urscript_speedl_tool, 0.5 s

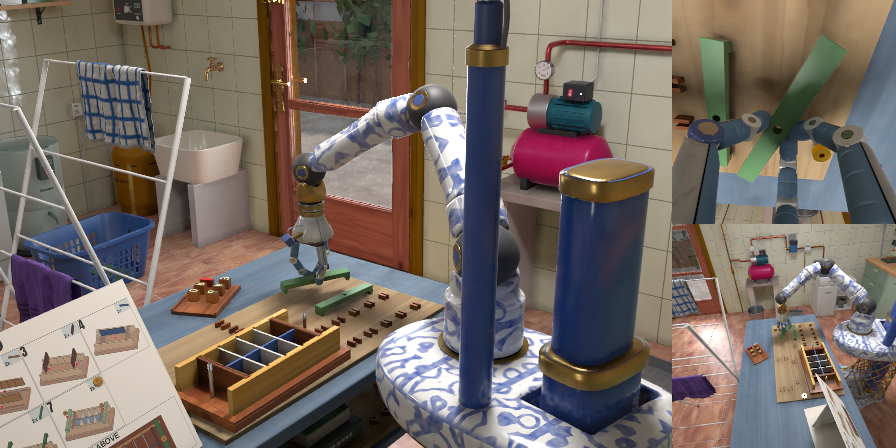R -66 720 1711, 1 100 0, -44 1 90, 14, tips 0 -23 146, 7 9 141, -6 9 141. Base. Camera 785, -1 33 94, 100 2 0

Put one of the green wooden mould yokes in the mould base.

speedl(in_tool([0.059, -0.117, -0.047, 0.05, 0.06, 0.57]), a=5)
rq_move(255)
set_thumb([0.000, 0.000, 0.000])
set_index([0.000, 0.000, 0.000])
set_middle([0.000, 0.000, 0.000])
set_base([0.000, 0.000, 0.000])
